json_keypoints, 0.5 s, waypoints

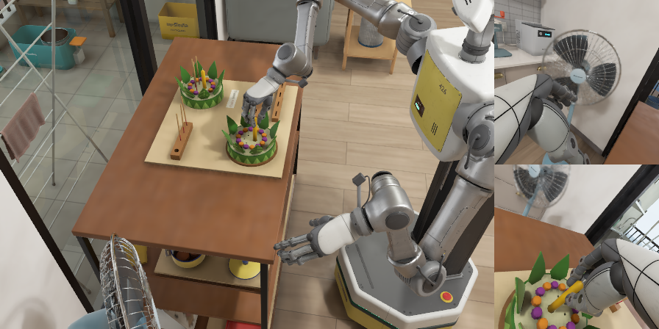R 612 -184 133, 20 10 -98, 88 42 22, 8, tips 16 37 135, 26 62 135, 7 60 135, -10 43 70. L 600 341 229, 50 -53 -68, -78 -62 -9, 104, tips 9 10 133, 25 -112 135, 7 -113 135, -11 -113 131. Camera 793 961 1155, -9 -68 -73, -99 16 -3
{"right": {"points": [588.5, -195.1, 249.9, 600.0, -189.4, 129.8, 624.8, -177.7, 136.0], "thumb": [16.3, 37.0, 134.5], "index": [26.0, 62.3, 135.2], "middle": [7.0, 60.2, 135.4], "ring": [-10.4, 43.1, 70.0]}, "left": {"points": [540.1, 405.1, 310.2, 552.1, 302.7, 223.0, 648.6, 379.3, 234.1], "thumb": [8.8, 9.9, 133.1], "index": [24.9, -112.4, 134.9], "middle": [6.5, -112.7, 135.3], "ring": [-11.4, -113.2, 131.3]}}

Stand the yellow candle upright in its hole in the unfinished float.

{"right": {"points": [592.1, -191.4, 232.5, 602.9, -187.3, 112.5, 625.0, -176.8, 117.4], "thumb": [16.1, 39.1, 134.0], "index": [25.5, 61.2, 135.5], "middle": [6.9, 59.5, 135.6], "ring": [-10.4, 43.2, 70.3]}, "left": {"points": [540.4, 405.5, 309.9, 552.3, 303.1, 222.7, 648.9, 379.6, 233.8]}}
